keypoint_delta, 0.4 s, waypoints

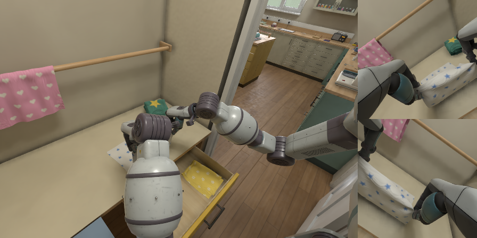R 33 573 646, -10 99 7, -76 -12 64, 0, tips 21 45 154, 25 63 155, 9 56 78. L -116 535 482, -8 99 8, 69 11 -72, 0, tips 21 -47 154, 29 -60 154, 10 -59 153. Base. Camera 1526, 7 61 79, 99 -12 0

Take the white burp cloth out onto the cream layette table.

R410575580532498476531505476t505541481i508462479m500500500 L395600594530497469523504476t505460481i499526488m497511494 B500500500
